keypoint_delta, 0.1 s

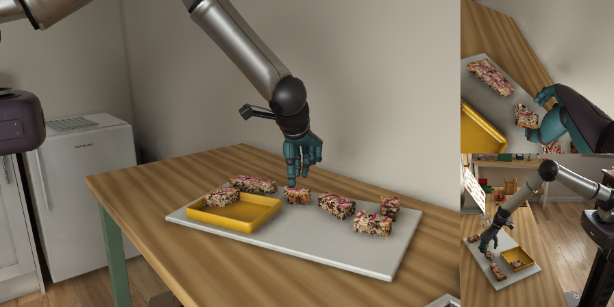R 140 310 870, 0 100 0, 43 0 90, 55, tips 15 11 124, 24 82 126, 6 82 125, -10 40 66, -21 39 59. Camera 386, -2 27 96, 100 6 0

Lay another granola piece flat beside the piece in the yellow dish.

R501509500498500495501500504t500499500i500500500m500500500r500500500l500500500
